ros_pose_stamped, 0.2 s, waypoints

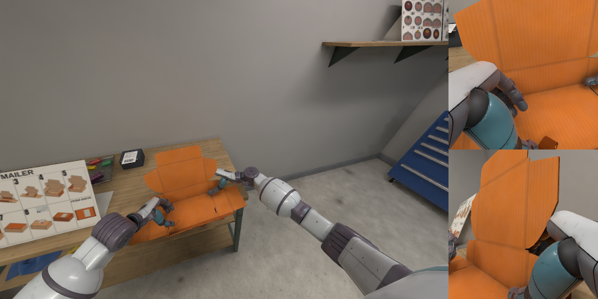R 693 -68 875, -12 81 -58, 73 47 49, 48, tips 24 25 153, 30 94 155, 6 95 154. L 560 117 893, 4 -49 -87, -100 -10 0, 51, tips 21 -22 154, 30 -94 155, 6 -94 154. Base. Head -15 37. Camera 148 -22 1532, 77 -21 -60, -26 -97 0
right_pose: {position: {x: 0.6929, y: -0.0681, z: 0.8746}, orientation: {x: -0.333, y: -0.824, z: -0.394, w: 0.234}}
right_gripper: {position: 0.0484}
right_thumb: {thumb_x: 0.0240, thumb_y: 0.0254, thumb_z: 0.1529}
right_index: {index_x: 0.0297, index_y: 0.0938, index_z: 0.1545}
right_middle: {middle_x: 0.0059, middle_y: 0.0945, middle_z: 0.1543}
left_pose: {position: {x: 0.5601, y: 0.1166, z: 0.8927}, orientation: {x: 0.717, y: -0.650, z: 0.185, w: 0.171}}
left_gripper: {position: 0.0513}
left_thumb: {thumb_x: 0.0209, thumb_y: -0.0223, thumb_z: 0.1537}
left_index: {index_x: 0.0296, index_y: -0.0939, index_z: 0.1547}
left_middle: {middle_x: 0.0055, middle_y: -0.0940, middle_z: 0.1545}
base: {forward: 0.0000, left: 0.0000, turn_left: 0.000}
head: {pan: -0.263, tilt: 0.645}

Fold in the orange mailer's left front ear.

right_pose: {position: {x: 0.6919, y: -0.0696, z: 0.8674}, orientation: {x: -0.332, y: -0.828, z: -0.391, w: 0.228}}
right_gripper: {position: 0.0707}
right_thumb: {thumb_x: 0.0085, thumb_y: 0.0029, thumb_z: 0.1519}
right_index: {index_x: 0.0297, index_y: 0.0937, index_z: 0.1545}
right_middle: {middle_x: 0.0060, middle_y: 0.0946, middle_z: 0.1542}
left_pose: {position: {x: 0.5579, y: 0.1048, z: 0.8903}, orientation: {x: 0.718, y: -0.649, z: 0.187, w: 0.169}}
left_gripper: {position: 0.0517}
left_thumb: {thumb_x: 0.0227, thumb_y: -0.0221, thumb_z: 0.1536}
left_index: {index_x: 0.0296, index_y: -0.0943, index_z: 0.1547}
base: {forward: 0.0000, left: -0.0002, turn_left: 0.000}
